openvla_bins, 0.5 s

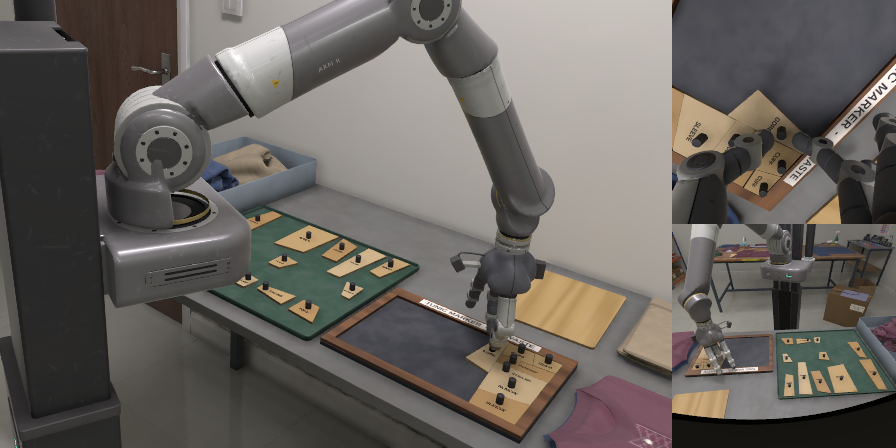R 295 200 1246, -7 91 41, 5 -41 91, 19, tips 0 -23 175, 30 104 172, 0 19 178, -30 103 173. Base. Camera 713, 8 -91 -40

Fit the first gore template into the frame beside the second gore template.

99 95 178 131 119 125 36 128 128 129 128 137 121 128 128 128 128 138 120 128 128 128
